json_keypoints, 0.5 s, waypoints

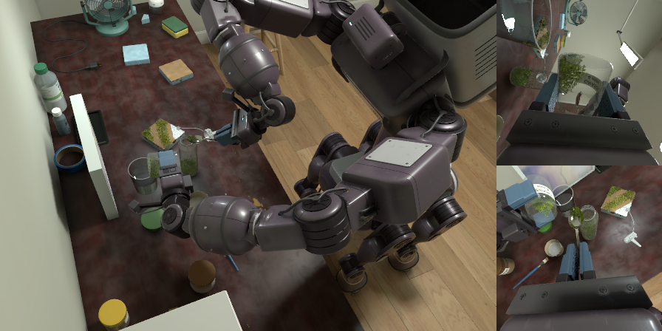R 655 -45 183, 69 -34 -64, -44 -90 0, 7. L 811 -33 151, -12 -99 -1, 3 -1 100, 63. Camera 927 663 1015, -28 -56 -78, -92 39 5
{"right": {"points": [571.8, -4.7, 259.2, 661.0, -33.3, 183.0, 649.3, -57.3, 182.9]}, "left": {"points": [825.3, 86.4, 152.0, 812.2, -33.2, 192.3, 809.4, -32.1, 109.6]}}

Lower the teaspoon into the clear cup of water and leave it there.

{"right": {"points": [604.4, -31.1, 292.1, 666.2, -57.3, 192.1, 655.9, -74.3, 192.1]}, "left": {"points": [825.7, 85.7, 151.1, 812.5, -33.9, 188.3, 809.8, -32.8, 111.7]}}
